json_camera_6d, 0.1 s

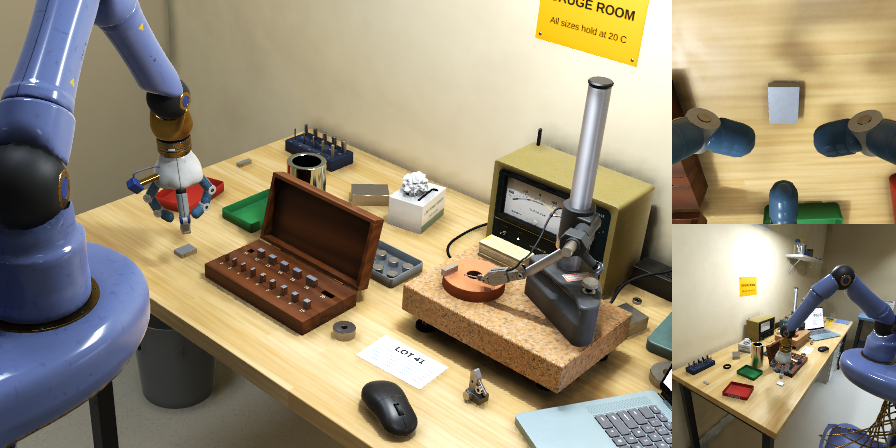R -278 -3 1797, 2 85 53, -23 -51 83, 38, tips 0 -27 133, 24 14 133, -23 13 133. Base. Camera 942, 3 -87 -48
{"arm": {"position": [-0.278, -0.003, 1.797], "rotation": [-0.973, 0.141, -0.182, -0.229, -0.515, 0.826], "gripper": 0.038, "thumb": [0.000, -0.027, 0.133], "index": [0.024, 0.014, 0.133], "middle": [-0.023, 0.013, 0.133]}, "base": [0.000, 0.000, 0.000]}

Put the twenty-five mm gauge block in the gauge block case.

{"arm": {"position": [-0.280, 0.005, 1.800], "rotation": [-0.974, 0.079, -0.211, -0.223, -0.480, 0.848], "gripper": 0.039, "thumb": [0.000, -0.027, 0.133], "index": [0.024, 0.014, 0.133], "middle": [-0.023, 0.013, 0.133]}, "base": [0.000, 0.000, 0.000]}
